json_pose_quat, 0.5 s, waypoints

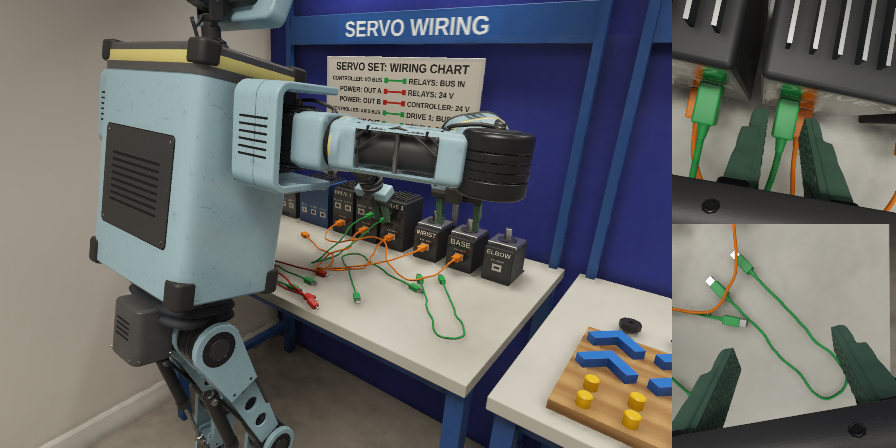R 397 -400 222, 30 5 -95, 14 -99 -1, 70. L 574 -73 113, 48 0 -88, -1 -100 0, 25. Base. Camera -540 -809 566, 72 60 -34, 64 -77 2
{"right": {"position": [0.397, -0.400, 0.222], "rotation": [0.015, -0.986, -0.069, -0.153], "gripper": 0.070}, "left": {"position": [0.574, -0.073, 0.113], "rotation": [0.001, 0.969, -0.004, 0.247], "gripper": 0.025}, "base": [0.000, 0.000, 0.000]}

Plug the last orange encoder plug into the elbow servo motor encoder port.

{"right": {"position": [0.406, -0.343, 0.209], "rotation": [0.023, -0.979, -0.119, -0.165], "gripper": 0.039}, "left": {"position": [0.548, -0.072, 0.155], "rotation": [0.001, 0.969, -0.005, 0.247]}}
